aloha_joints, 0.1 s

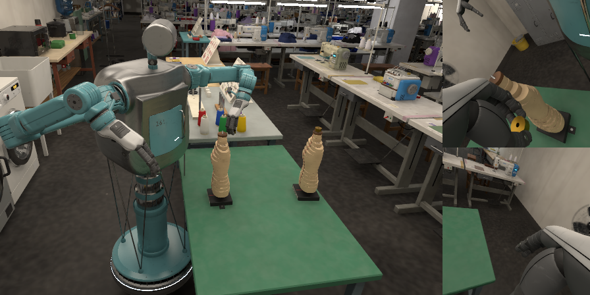R joints 141 94 -104 114 -81 76 -151, 418 -401 423, 0 31 -95, 100 0 0, 96, tips 15 -11 123, 21 103 125, 4 104 125. L joints 86 73 -73 133 104 -62 -22, 352 191 296, 0 0 -100, -18 98 0, 19, tips 16 -32 123, 24 -65 125, 6 -67 125. Torso joints 297. Base. Camera 1009 -907 866, -48 75 -46, 83 56 4
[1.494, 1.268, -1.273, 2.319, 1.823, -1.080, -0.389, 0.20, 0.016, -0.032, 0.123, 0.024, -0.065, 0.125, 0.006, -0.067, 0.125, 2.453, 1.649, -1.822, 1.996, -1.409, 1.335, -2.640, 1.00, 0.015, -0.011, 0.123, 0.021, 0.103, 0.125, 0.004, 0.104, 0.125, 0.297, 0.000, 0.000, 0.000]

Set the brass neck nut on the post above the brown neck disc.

[1.548, 1.239, -1.250, 2.336, 1.739, -1.091, -0.138, 0.05, 0.018, -0.050, 0.117, 0.023, -0.056, 0.122, 0.006, -0.057, 0.121, 2.452, 1.649, -1.823, 1.995, -1.409, 1.334, -2.641, 1.00, 0.015, -0.012, 0.124, 0.021, 0.105, 0.125, 0.004, 0.105, 0.125, 0.297, 0.000, 0.000, 0.000]
